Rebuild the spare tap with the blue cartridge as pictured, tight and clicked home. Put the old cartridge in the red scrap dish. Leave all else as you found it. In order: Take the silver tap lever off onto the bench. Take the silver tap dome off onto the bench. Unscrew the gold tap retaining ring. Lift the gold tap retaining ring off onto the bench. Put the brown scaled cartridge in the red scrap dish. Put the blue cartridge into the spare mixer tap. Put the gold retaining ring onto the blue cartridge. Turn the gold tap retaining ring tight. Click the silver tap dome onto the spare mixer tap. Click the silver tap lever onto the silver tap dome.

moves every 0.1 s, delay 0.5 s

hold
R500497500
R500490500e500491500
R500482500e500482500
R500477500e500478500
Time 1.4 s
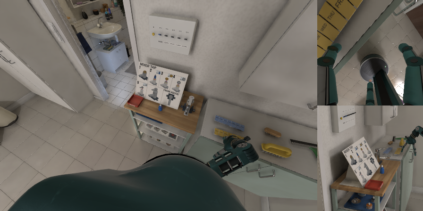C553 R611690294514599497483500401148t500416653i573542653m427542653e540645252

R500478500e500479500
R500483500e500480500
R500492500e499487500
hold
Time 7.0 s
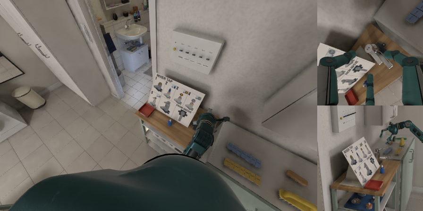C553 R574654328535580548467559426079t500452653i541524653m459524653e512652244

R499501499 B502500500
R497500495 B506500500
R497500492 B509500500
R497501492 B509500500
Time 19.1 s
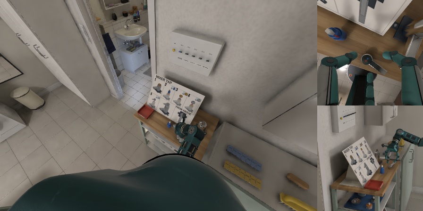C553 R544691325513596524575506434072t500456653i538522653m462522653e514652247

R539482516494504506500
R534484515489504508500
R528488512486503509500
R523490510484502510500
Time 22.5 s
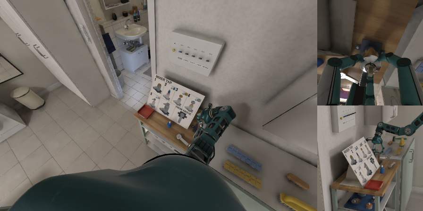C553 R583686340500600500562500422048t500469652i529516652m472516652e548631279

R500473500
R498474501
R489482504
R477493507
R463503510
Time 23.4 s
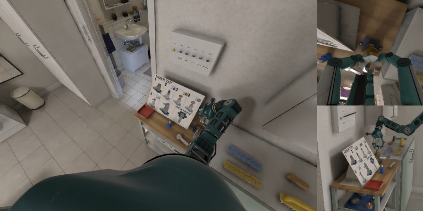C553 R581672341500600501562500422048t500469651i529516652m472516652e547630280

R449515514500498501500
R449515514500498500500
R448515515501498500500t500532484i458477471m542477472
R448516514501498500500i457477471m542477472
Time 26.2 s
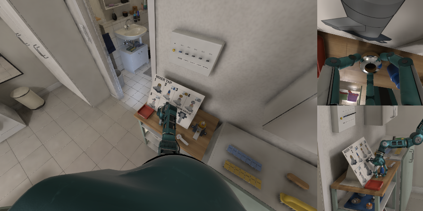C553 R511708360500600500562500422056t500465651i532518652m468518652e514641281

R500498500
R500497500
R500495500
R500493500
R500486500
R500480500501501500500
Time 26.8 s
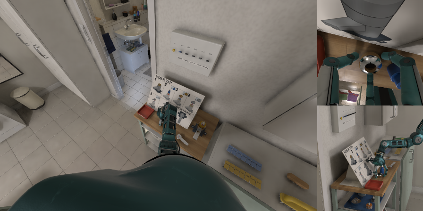C553 R511708360500600500562500422064t500460653i535520653m465520652e514641281

R501479499505502499500
R502481498509503497500
R506480496513505496500
R510478495516507496500
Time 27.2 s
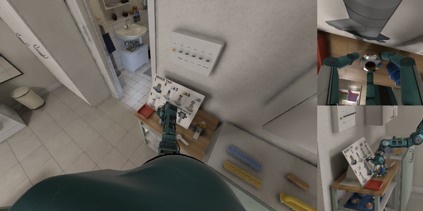C553 R511705360500600500562500422064t500460653i535520653m465520652e514641281

R515480493516509497500
R519483493516510498500
R523486493516511498500
R525489492515511499500
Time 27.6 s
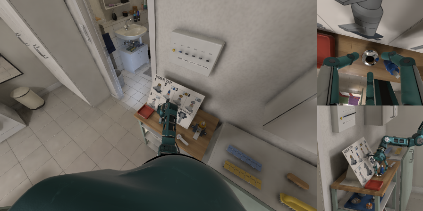C553 R512697360502600508560505420064t500460653i535520653m465520652e513644276

R528491491515511501500
R531492490514512502500
R534492489513514503500
R536492489511514505500
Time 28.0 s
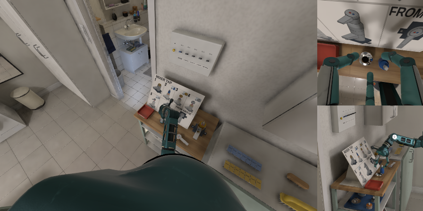C553 R518688358509595530550522416064t500460653i535520653m465520652e512649262

R539491489507515508500
R540491489503515509500
R540490490499515510500
R538490491495514511500
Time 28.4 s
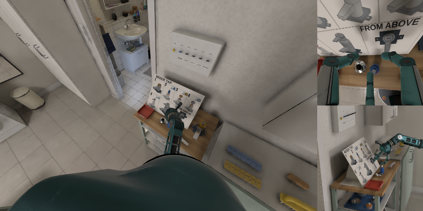C553 R530683355515586548535541416064t500460653i535520653m465520652e511652249

R535491492492514510500
R532492492490513509500
R529492493488512509500
R527492494487511509500
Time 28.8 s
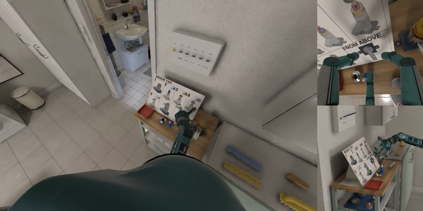C553 R547679350517582554511553416064t500460653i535520653m465520652e511652245

R526493494486511508500
R526495494485510507500
R525496495485510507500
R524496495486510506500
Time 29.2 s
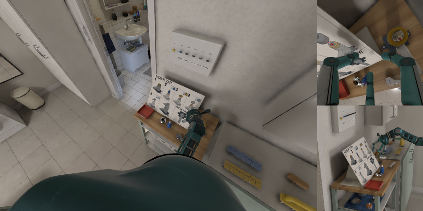C553 R562675346514589543486544412064t500460653i535520653m465520652e517651253

R520500496487508505500
R514506497489506503500
R508518499493504501500
R502528500
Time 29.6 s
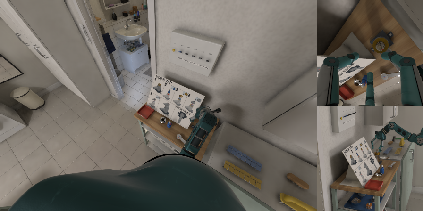C553 R574673343507597522467523409064t500460653i535520653m465520652e528646265

R499529499500500500500
R499522499
R500512500
hold
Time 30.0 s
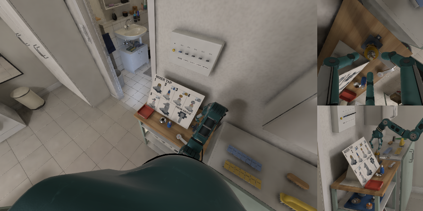C553 R582674340500600502454502411064t500460653i535520653m465520652e536639274

hold
hold
Rt500505500i496497500m504498500
hold
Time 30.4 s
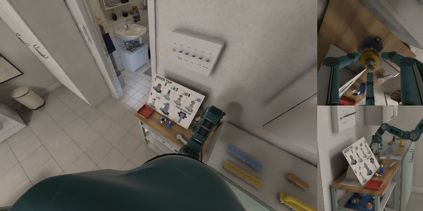C553 R583685340500600500453500412064t500460653i535520653m465520652e535640273

Rt500505500i496497500m504498500
Rt500505500i496497500m504498500
Rt500505500i496497500m504498500
Rt500505500i496497500m504498500
Rt500505500i496497500m504498500
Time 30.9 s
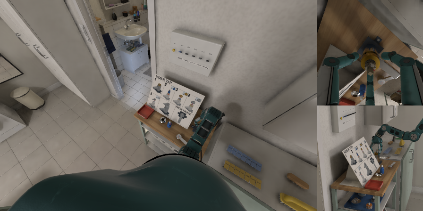C553 R583686340500600500453500412062t500461653i534520653m466520652e535640273

Rt500500499i499500500m504498500
Rt500499499m501499500
Rt500515495i483490493m515491494
Rt500528488i468481482m530483483
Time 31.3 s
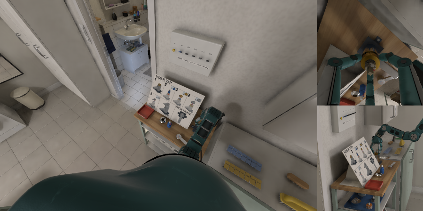C553 R583686340500600500453500412049t500468653i529516652m471517652e535640273

Rt500536481i458476470m540477471
hold
hold
R500499499500488500500
R500499499500468500500
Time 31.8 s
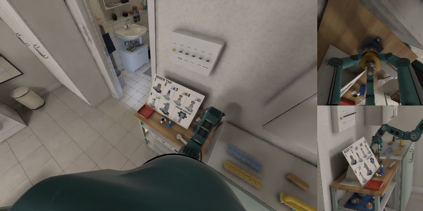C553 R583686340500600500453500412044t500470652i527515653m474515652e535640273

R500499499500454500500
R500499499500449500500
R500499499500448501500
R501499499500448501500
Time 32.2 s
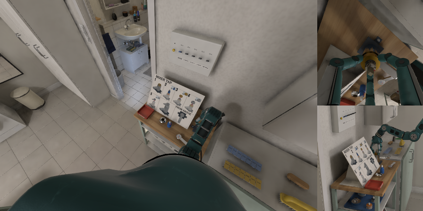C553 R583686340500600500455500411041t500472652i526515652m475514652e535640273

R501499499500447500500
R501499500500447500500
R501499500500460501500
R501499500500480501500
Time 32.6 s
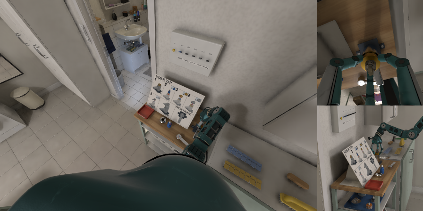C553 R583686340501600500520500402041t500473652i526515652m475514652e540638274

hold
hold
Rt500526488i467481480m531482481
R501499500500501500500t500509497i488493496m512493496
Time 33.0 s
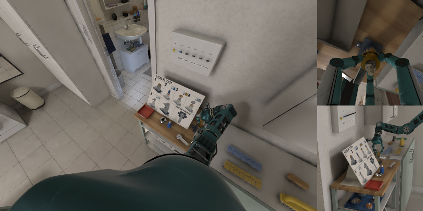C553 R583686340501600500582499442041t500473651i526515652m475514652e550628281

Rt500499500i500500501m500500501
R501500500500502500500t500499500i501500500m499500500
R500500500500508500500t500499499i501501499m499501499
R500500500500516500500t500499499i501501499m499501499
R500500500500529500500t500496500i505503500m496502500
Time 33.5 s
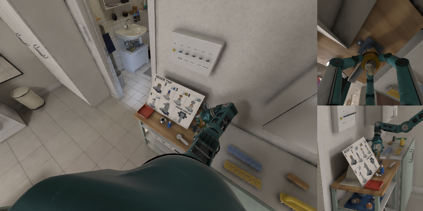C553 R583686340500600500587500451041t500472652i526515652m475514652e552624284

R500500500500541500500t500494500m495503500
R499500500500546500500t500495501i503502500
R499500500500546500500m498501500
R499500500500546500500
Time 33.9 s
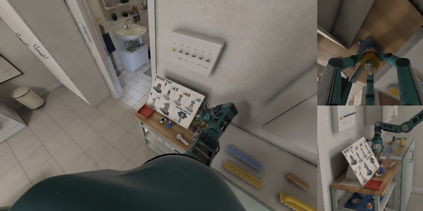C553 R583685340500600500584500446046t500469652i528516653m473516652e552625283

R499501500500546499500
R499501500500546499500
R499500500501543500500
R500499501501527500500
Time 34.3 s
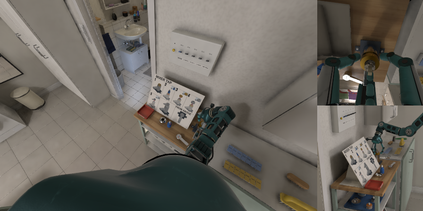C553 R583685340500600499543500410056t500464652i532518653m468518652e545634277

R500500501500510499500
hold
hold
hold
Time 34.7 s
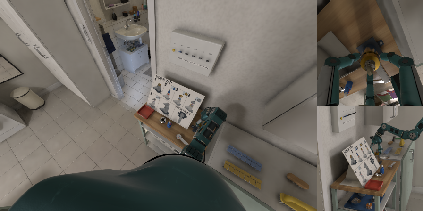C553 R583686340500600499476499403058t500463653i532518652m468519652e537639273

hold
R499500499
R499500498
R499500499
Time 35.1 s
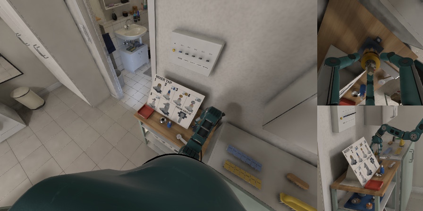C553 R583685340501600500453500412058t500463653i532518652m468519652e535640273

hold
hold
hold
Rt500505500i496498500m504498500
hold
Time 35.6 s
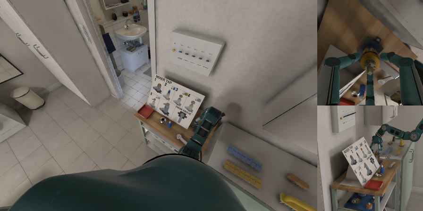C553 R583685340501600500453500412058t500463653i532518652m468519652e535641273

Rt500505500i496498500m504498500
Rt500501500i499500500m501500500
Rt500507498i492495498m508495498
Rt500514495i483490493m517490493
Rt500520492i476486488m523487489
Rt500516494i480488491m518489492
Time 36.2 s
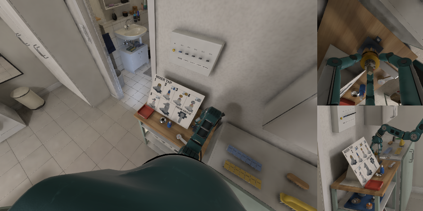C553 R583685340501600500453500412050t500467653i529517652m471517652e535641273

R500500500500489500500t500514495i482490492m516491493
R500500499500468501500t500512495i484491493m514492494
R500500499500453501500t500512496i485491494m513492495
R500500500500449500500t500511496i486492494m512493495
R500500500500449500500
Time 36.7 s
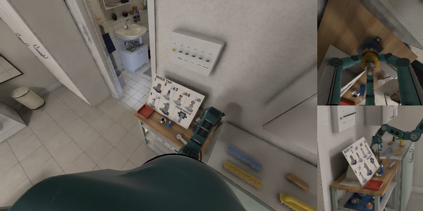C553 R583686340501600500453500412042t500471652i526515652m475514651e534641273

R500500500500448501500
R500500500500448501500
R500500500500448500500
R499499500500460500500
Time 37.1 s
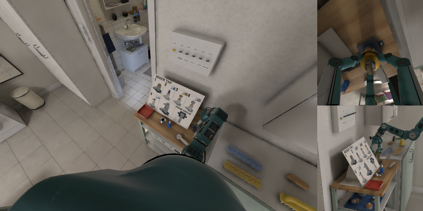C553 R583686340500600500501500400042t500470652i526515652m475514651e538639273

R499499500500481501500
hold
Ri485491494m514492495
R499500500500500500500
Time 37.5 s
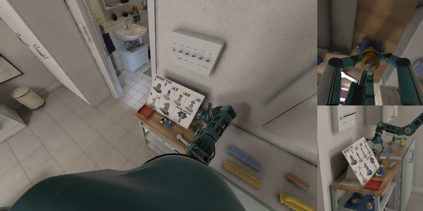C553 R583686340500600500571500430043t500470652i526515652m475514651e548631279

hold
hold
Rt500506498i492495497m507496497
R499499500500502500500t500501500i499500500m501500500
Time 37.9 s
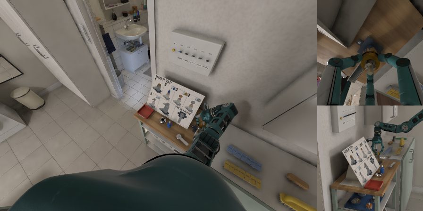C553 R583686340500600500587500451043t500471651i526515652m475514651e552625284

R499499500500509500500t500499500i501500500m499500500
R500500500500518500500t500498500i501501500m499501500
R500500500500530499500t500498500i501501500m499501500
R500500500500540499500t500497500i502501500m498501500
R500500500500545500500t500497500m497501500
R500500500500547500500i502501500m497502500
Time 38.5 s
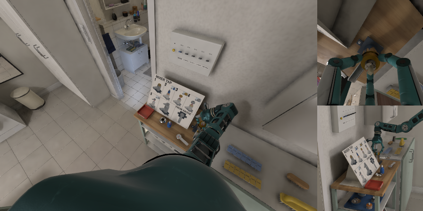C553 R583685340500600500587500450044t500470652i527516652m474515652e552625284

R499500500500547499500t500498500i502501500
R499500500500546499500m498501500
R499500500501546500500t500498500
R500500500501543500500
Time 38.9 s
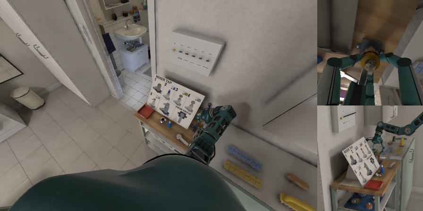C553 R583685340500600500559500419049t500467652i529517652m472516652e547632279

R500500501500527499500
R500500501500509499500
hold
R500500500500500500500
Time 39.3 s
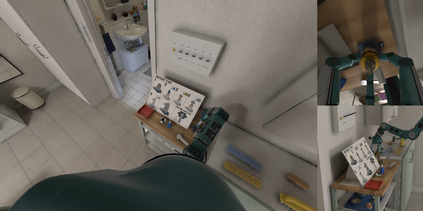C553 R583685340500600499493499400055t500464652i531518652m469518652e539639274

hold
R499500500t500502500i498499500m501499500
Rt500504500i496498500m503498500
hold
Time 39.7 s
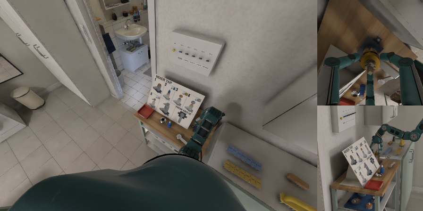C553 R583685340500600500453500412056t500463652i531518652m469518652e535641273

Rt500504501i496498501m503498501
Rt500501500i500500501m500500501
Rt500506498i491495497m509495497
R500500500500497500500t500513495i482490492m517490493
R500500500499479500500t500515495i480489491m518490492
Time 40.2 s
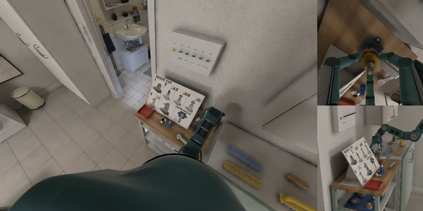C553 R583685340501600500453501412053t500465652i530517652m470517652e535641273

R500499500499459500500m517490493
R500499499500450501500
R500499499501449501500t500513496i482490493m516491494
R500499500500448500500t500512496i483490493m515492494
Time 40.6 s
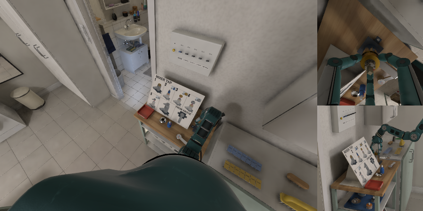C553 R583685340501600500453500412046t500469652i527516653m473515652e535641273

R500500500500448500500i484490493m514492494
R500500500500449501500t500510497i485491494m513493495
R500500500500452501500i486491494m512493495
R499499500500470500500t500509497i487492495m511493496
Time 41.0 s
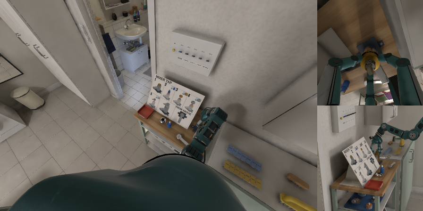C553 R583686340500600499501499400042t500470651i526515652m475514651e539638274

R499499500500489500500m511494496
Rt500508497i488492495
hold
Rt500506498i491494497m508496497
